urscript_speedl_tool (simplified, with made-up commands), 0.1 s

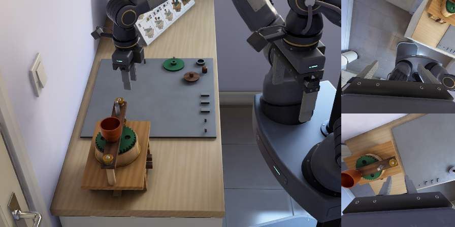R -148 818 1112, 0 100 0, 27 0 96, 36. L 211 577 720, 0 100 0, -25 0 97, 110. Base. Camera 1070, -2 65 76, 100 4 0

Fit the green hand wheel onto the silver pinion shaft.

right: speedl(in_tool([0.008, 0.221, 0.072, -0.03, -0.05, 0.30]), a=5)
right: rq_move(173)
left: speedl(in_tool([0.000, 0.000, 0.000, 0.00, 0.00, 0.00]), a=5)
left: rq_move(0)
set_base([0.000, 0.000, 0.00])
